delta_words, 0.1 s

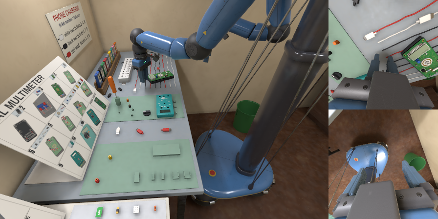R 255 410 975, 0 100 0, 36 0 93, 94. L -131 445 790, 0 100 1, 56 -1 83, 22. Base. Camera 509, -3 65 76, 100 4 0

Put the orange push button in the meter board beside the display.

R right 0 L left 27 near 37 cw 25 B500500500
